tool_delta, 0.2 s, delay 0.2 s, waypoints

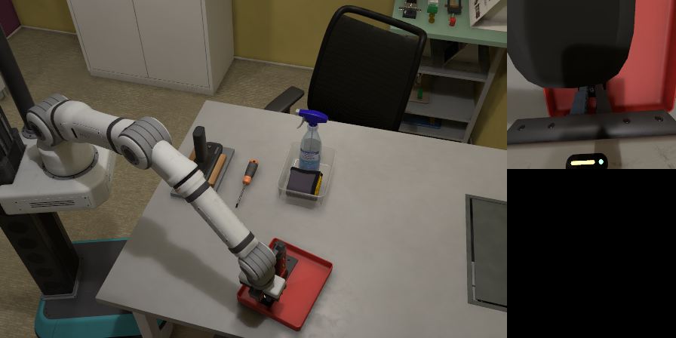R 15 1174 663, 9 98 16, 87 0 -49, 10. Base. Camera 1199, -1 72 69, 100 1 0

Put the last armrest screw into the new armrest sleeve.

R501500496500500501495 B500500500
